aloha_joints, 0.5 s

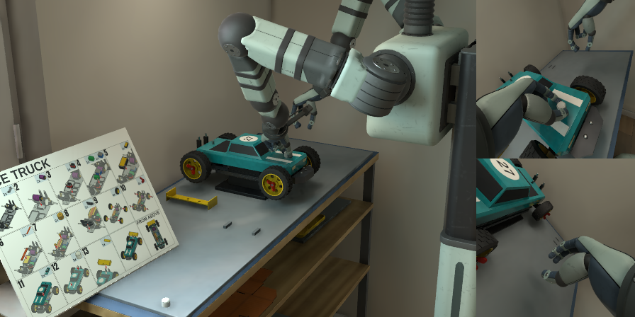R joints 141 17 1 136 7 32 -12, 432 -235 149, 0 0 -100, 100 -1 0, 23, tips 12 21 104, 20 57 105, 5 58 105, -9 34 55. L joints 114 18 36 122 -4 21 -27, 392 -39 132, -26 -43 -87, -86 51 0, 5, tips 13 -27 104, 13 -52 105, 5 -38 55, -8 -35 49. Torso joints 776. Base. Camera -383 1565 772, 47 -81 -35, -87 -49 -1
[1.996, 0.307, 0.624, 2.136, -0.062, 0.368, -0.467, 0.06, 0.013, -0.027, 0.104, 0.013, -0.052, 0.105, 0.005, -0.038, 0.055, -0.008, -0.035, 0.049, 2.465, 0.297, 0.024, 2.367, 0.119, 0.556, -0.213, 0.29, 0.012, 0.021, 0.104, 0.020, 0.057, 0.105, 0.005, 0.058, 0.105, -0.009, 0.034, 0.055, 0.776, 0.000, 0.000, 0.000]

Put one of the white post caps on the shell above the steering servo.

[1.995, 0.309, 0.622, 2.139, -0.063, 0.371, -0.470, 0.08, 0.013, -0.026, 0.104, 0.013, -0.053, 0.105, 0.005, -0.037, 0.055, -0.008, -0.035, 0.049, 2.464, 0.297, 0.024, 2.366, 0.119, 0.556, -0.212, 0.30, 0.012, 0.022, 0.104, 0.020, 0.057, 0.105, 0.005, 0.058, 0.105, -0.009, 0.034, 0.055, 0.776, 0.000, 0.000, 0.000]
